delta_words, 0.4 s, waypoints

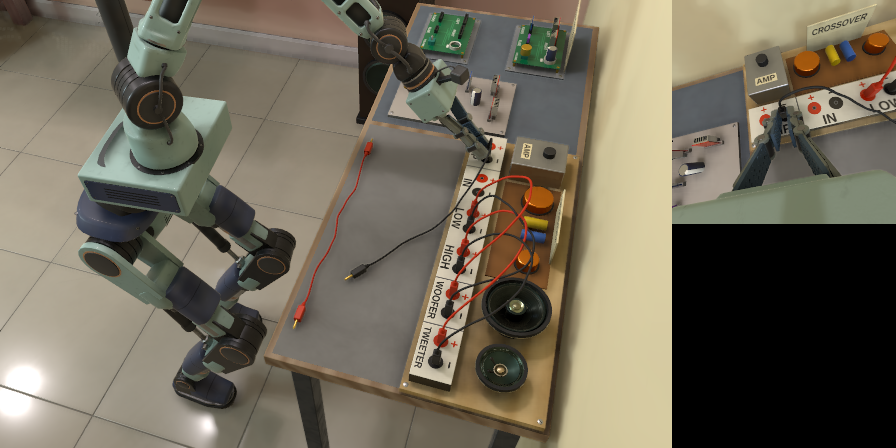R 238 883 912, 63 75 -21, -31 0 -95, 11. Base. Camera 1801, -4 77 64, 100 5 0

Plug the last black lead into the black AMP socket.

R left 3 down 20 away 1 tipleft 2 close 11 B500500500
